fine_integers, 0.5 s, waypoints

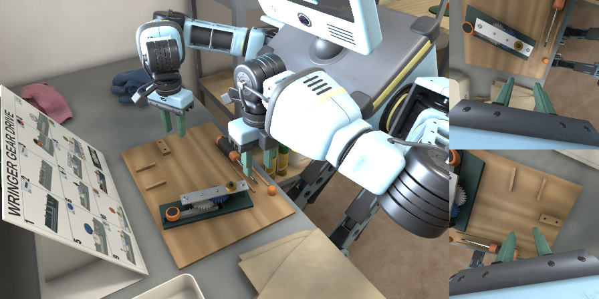R 476 -195 922, 0 0 -100, 42 -91 0, 35. L 419 86 966, 0 -1 -100, -100 9 0, 40. Base. Camera 766 516 1466, -41 -66 -64, -83 56 -4
47620,-19466,92189,30688,6690,62,3526,41916,8634,96608,21123,-23211,71,4028,0,0,0

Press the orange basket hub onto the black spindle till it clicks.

42340,-9228,89319,30764,6440,32,3526,46354,21400,100549,21163,-23269,44,4028,-11,19,1
